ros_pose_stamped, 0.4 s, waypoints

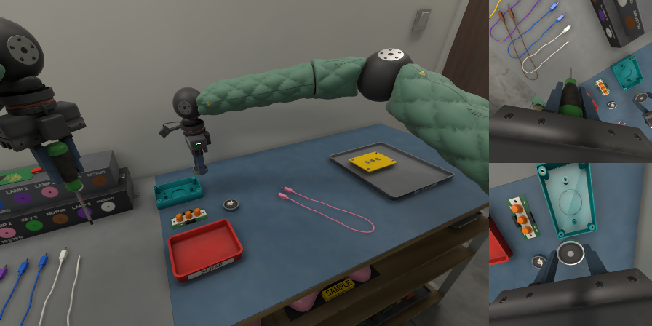R 890 12 105, -1 0 -100, 99 -15 0, 49. L 763 314 265, 0 0 -100, 55 -84 0, 29. Base. Camera 267 210 487, 74 -44 -51, -53 -85 -4
right_pose: {position: {x: 0.8901, y: 0.0120, z: 0.1052}, orientation: {x: 0.760, y: 0.650, z: -0.004, w: 0.000}}
right_gripper: {position: 0.0487}
left_pose: {position: {x: 0.7626, y: 0.3138, z: 0.2652}, orientation: {x: -0.958, y: -0.285, z: 0.002, w: 0.001}}
left_gripper: {position: 0.0292}
base: {forward: 0.0000, left: 0.0000, turn_left: 0.000}

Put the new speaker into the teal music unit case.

right_pose: {position: {x: 0.9202, y: 0.0895, z: 0.0789}, orientation: {x: 0.760, y: 0.650, z: 0.000, w: 0.001}}
right_gripper: {position: 0.0429}
left_pose: {position: {x: 0.7626, y: 0.3144, z: 0.2653}, orientation: {x: -0.958, y: -0.285, z: 0.002, w: 0.000}}
left_gripper: {position: 0.0104}
